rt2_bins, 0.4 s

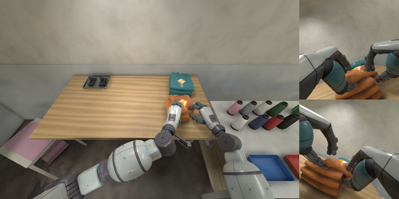R 624 -272 67, 65 34 -68, 70 6 71, 25, tips 22 36 153, 30 82 155, 5 81 154. L 608 -173 100, 66 -35 -67, -70 5 -71, 38, tips 21 -29 153, 30 -87 154, 6 -87 155. Base. Head 0 48. Camera 189 0 672, 67 0 -74, 0 -100 0

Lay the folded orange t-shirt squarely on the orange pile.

0 128 128 132 128 128 128 231 128 132 128 128 125 128 128 123 128 128 128 128 128 128 128 173 128 128 128 128 128 128 128 128 128 128 128 128 128 128
